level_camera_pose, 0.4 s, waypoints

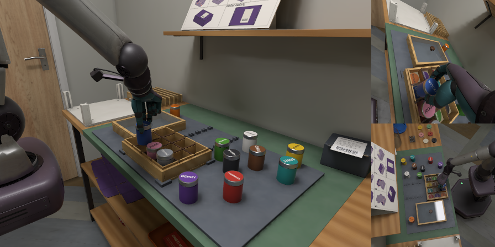R -130 266 657, 0 100 0, 9 0 100, 41, tips 15 17 124, 24 74 126, 6 73 125, -10 43 56, -22 42 51. Base. Camera 394, 0 37 93, 100 1 0
R468566414500600500509500600041t500500500i500500500m500500500r500500500l500500500 B500500500

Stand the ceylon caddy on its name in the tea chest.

R468573414498600499509501600026t501514498i499492499m500494498l501499500
